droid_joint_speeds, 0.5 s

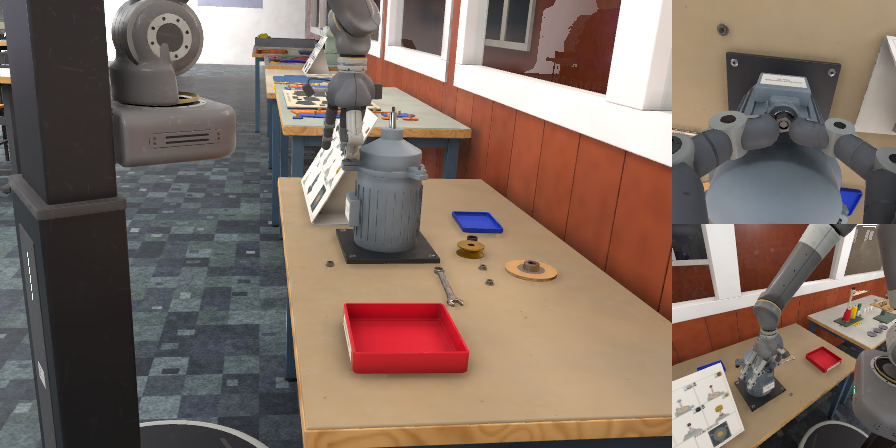R joints 3 22 11 126 -17 39 -61, 482 49 208, 0 0 -100, 43 90 0, 7, tips 0 -16 158, 30 113 167, 0 14 160, -30 113 167. Torso joints 762. Base. Camera -317 -1035 488, 55 77 -31, 82 -57 4

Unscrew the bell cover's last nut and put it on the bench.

[0.01, 0.00, 0.01, 0.00, -0.01, 0.00, -0.06, 0.95, 0.000, -0.010, 0.004, 0.000, 0.006, -0.005, 0.000, 0.016, 0.006, 0.000, 0.004, -0.003, 0.000, 0.000, 0.000, 0.000]
